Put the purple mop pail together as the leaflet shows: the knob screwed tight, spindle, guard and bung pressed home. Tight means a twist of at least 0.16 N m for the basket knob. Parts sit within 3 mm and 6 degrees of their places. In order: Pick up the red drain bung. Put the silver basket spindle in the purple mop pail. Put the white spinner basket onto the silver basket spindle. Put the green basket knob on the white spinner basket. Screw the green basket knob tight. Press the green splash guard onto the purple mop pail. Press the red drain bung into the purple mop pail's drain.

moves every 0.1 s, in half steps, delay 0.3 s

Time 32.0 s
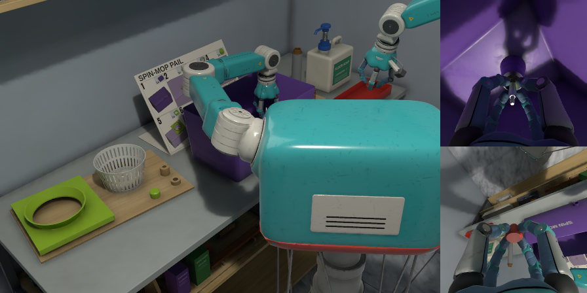C534 R606665568491596526411480540021t500483622i518500623m500517622r484500622e658581509 L533718620500600500555500583024t500518622i519500623m500480623r482500622e479657571

Rt501528480i460497465m505464471r533496475 L499464498t500502500i502500500m500498500r498500500
Rt501528481i460497465m505464471r533496476 L493438494t500507500i507500500m500493500r492500500
Rt501528481i460497465m505464471r533496476 L482420488m500493500r493500500
Rt501528480i460497465m505464471r533496475 L460418478
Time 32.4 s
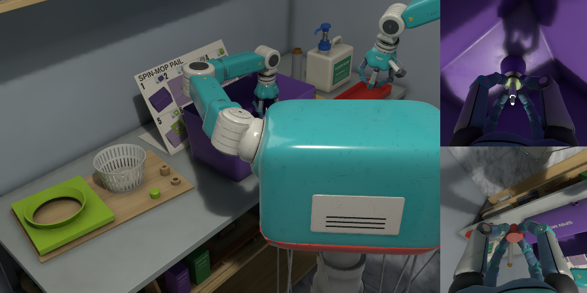C534 R606665569491596526411480540021t500483622i518500623m500517622r484500622e658581509 L533717620500600500555500583030t500521623i521500623m500479623r479500623e479656571

Rt501528480i460497465m505464471r533496475 L437426466
Rt501528480i460497465m505464471r533496475 L419436459
Rt501528480i460497465m505464471r533496475 L414446456e426464454
Rt501528481i460497465m505464471r533496476 L410454454
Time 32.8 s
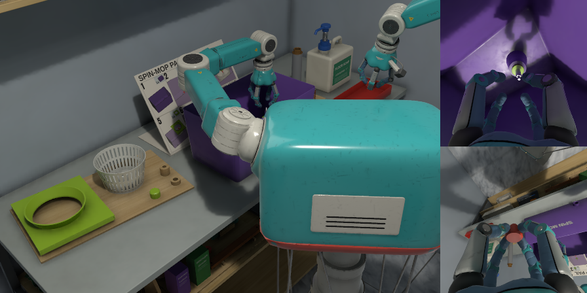C534 R606665568491596526411480540021t500483622i518500623m500517622r484500622e658581509 L529702618500600500555500583042t500528623i527500623m500473623r472500623e474649569

Rt501528481i460497465m505464471r533496476 L408460453
Rt501528480i460497465m505464471r533496476 L405468451
Rt501528480i460497465m505464471r533496476 L405474451
Rt501528480i460497465m505464471r533496476 L404478450
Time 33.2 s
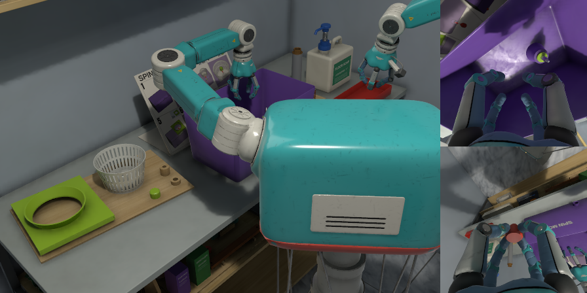C534 R606665568491596526411480540021t500483622i518500623m500517622r484500622e658581509 L511690608500600500555500583044t500528623i528500623m500472623r472500623e458641558

Rt501528480i460497465m505464471r533496475 L404482450
Rt501528480i460497465m505464471r533496475 L403488450
Rt501528480i460497465m506464471r533496475 L403494450
Rt501528480i460497465m506464471r533496476 L403498450
